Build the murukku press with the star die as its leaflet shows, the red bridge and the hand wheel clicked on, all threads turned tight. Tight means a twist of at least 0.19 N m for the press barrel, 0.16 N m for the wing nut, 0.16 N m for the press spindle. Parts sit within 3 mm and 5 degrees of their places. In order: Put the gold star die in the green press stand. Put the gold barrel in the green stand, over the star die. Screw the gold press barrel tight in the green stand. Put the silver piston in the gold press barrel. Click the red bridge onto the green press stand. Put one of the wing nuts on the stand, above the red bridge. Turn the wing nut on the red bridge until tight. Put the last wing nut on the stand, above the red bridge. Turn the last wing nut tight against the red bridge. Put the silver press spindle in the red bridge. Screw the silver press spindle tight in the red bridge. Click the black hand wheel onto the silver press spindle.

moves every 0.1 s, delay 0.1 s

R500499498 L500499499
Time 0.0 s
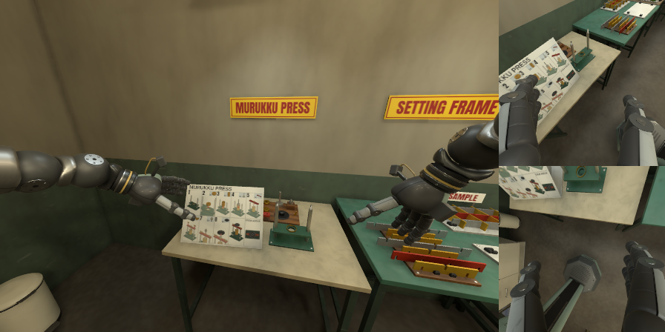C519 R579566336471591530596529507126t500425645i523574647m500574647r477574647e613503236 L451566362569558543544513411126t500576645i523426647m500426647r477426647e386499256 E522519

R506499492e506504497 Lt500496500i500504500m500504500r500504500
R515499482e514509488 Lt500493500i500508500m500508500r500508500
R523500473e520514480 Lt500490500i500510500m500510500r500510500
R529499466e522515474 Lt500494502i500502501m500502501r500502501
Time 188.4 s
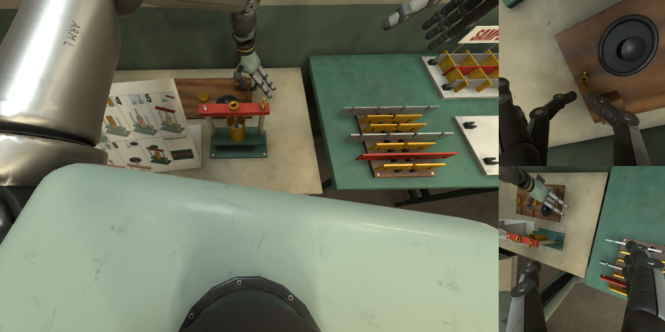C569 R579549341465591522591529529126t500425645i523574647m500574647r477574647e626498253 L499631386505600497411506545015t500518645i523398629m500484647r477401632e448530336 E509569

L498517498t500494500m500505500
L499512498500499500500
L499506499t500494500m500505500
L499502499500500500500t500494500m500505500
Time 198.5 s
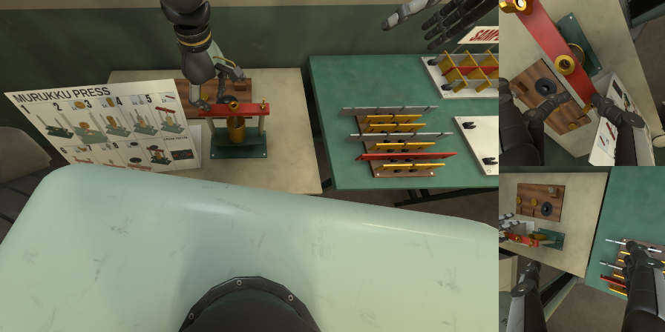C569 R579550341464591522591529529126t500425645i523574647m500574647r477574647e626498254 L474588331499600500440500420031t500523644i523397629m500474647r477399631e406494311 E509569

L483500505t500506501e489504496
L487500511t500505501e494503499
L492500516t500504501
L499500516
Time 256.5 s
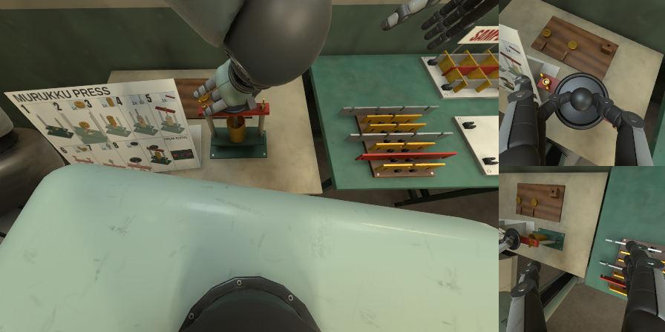C569 R579550341465591522591529529126t500425645i523574647m500574647r477574647e626498254 L488580330475581553592502539026t500522644i523415643m500479646r477422645e451473297 E509569

Li500502501m500499500r500499500
Li500504502
Lt500500499i500502502
Lt500501500i500500501m500499500r500497499
Lt500502500i500498499m500498500r500496498
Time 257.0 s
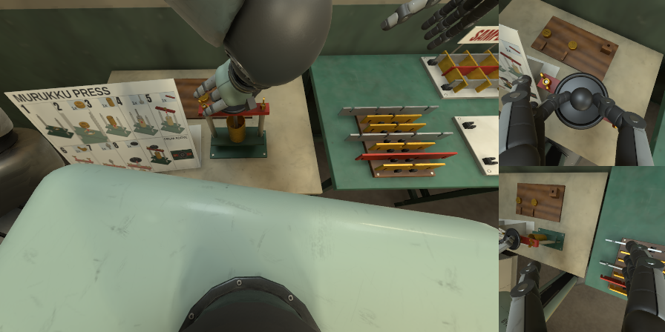C569 R579550341465591522591529529126t500425645i523574647m500574647r477574647e626498254 L488580330475581553592502539030t500525644i523418644m500476646r477421645e451473297 E509569

Lt500501500i500495497m500499500
L499493498t500504500m500497500
L499482498t500508501i500493496m500493500r500490494
L499476503t500511501i500490493m500490500r500487492
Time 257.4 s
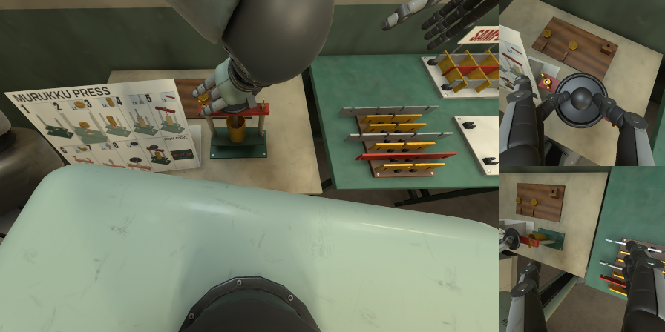C569 R579550341464591522591529529126t500425645i523574647m500574647r477574647e626498254 L488578330475581553592502539035t500527644i523415643m500474646r477417643e450473296 E509569

L499477512t500513501i500487490m500488500r500487491
L500477523t500513500i500491493m500488500r500489492e491496493
L500475532i500491492r500492494e495492485
L500473536i500494495r500495496e496493487
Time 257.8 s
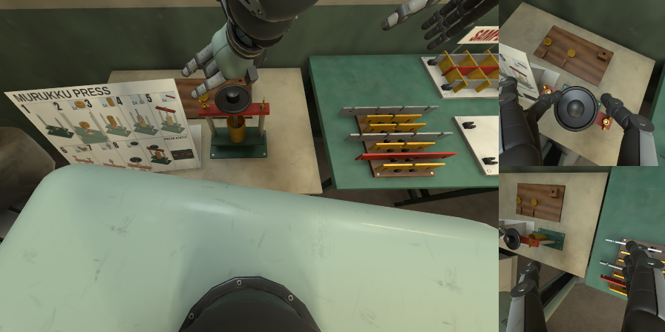C569 R579550342465591522591529529126t500425645i523574647m500574647r477574647e626498254 L489568337475581553592502540062t500541645i523403634m500460647r477401632e445470293 E509569

L498472536i500495496r500498498
L497475532
L497479526r500498498
L498487515
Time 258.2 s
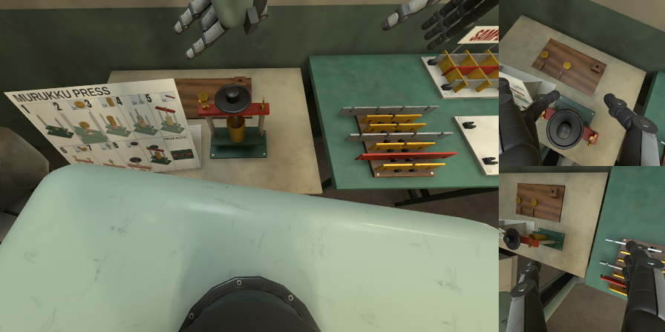C569 R579550341465591522591529529126t500425645i523574647m500574647r477574647e626498254 L489557352475581553592502540069t500544645i523397629m500458646r477400632e442469290 E509569

L499494505
hold
Lr500497497
hold
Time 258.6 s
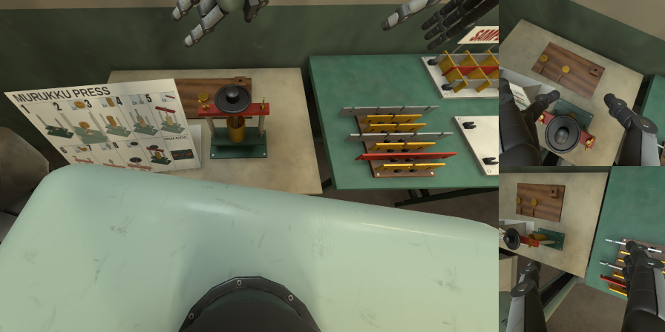C569 R579550341465591522591529529126t500425645i523574647m500574647r477574647e626498254 L489555355475581553592502540069t500544645i523397629m500458646r477400631e442469290 E509569

L498500499
hold
hold
hold
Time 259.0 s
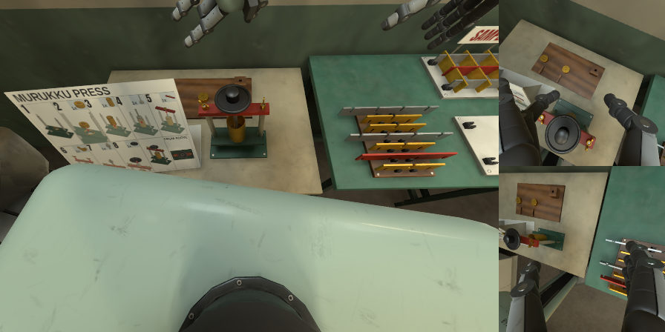C569 R579550341465591522591529529126t500425645i523574647m500574647r477574647e626498254 L488555355475581553592502540069t500544645i523397629m500458646r477400631e442469290 E509569

hold
hold
hold
hold
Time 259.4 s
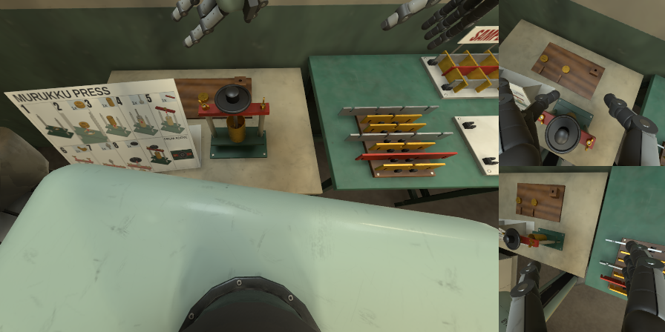C569 R579550341465591522591529529126t500425645i523574647m500574647r477574647e626498254 L488555355475581553592502540069t500544645i523397629m500458646r477400631e442469290 E509569

done
